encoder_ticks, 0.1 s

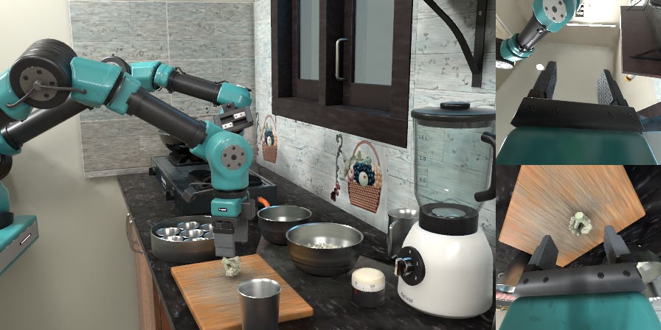R joints 1 49 75 -24 57 33, 745 -321 92, 1 0 -100, 35 94 0, 78. L joints -9 57 53 85 78 -125, 764 -58 319, 0 -98 19, 96 6 26, 66. Camera 725 -1323 465, 6 98 -20, 100 -6 -2
2057,2606,2905,1776,2701,2421,78,1946,2700,2656,3013,2939,629,66

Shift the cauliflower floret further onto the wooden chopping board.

2058,2619,2900,1770,2697,2425,75,1946,2700,2656,3013,2939,629,66
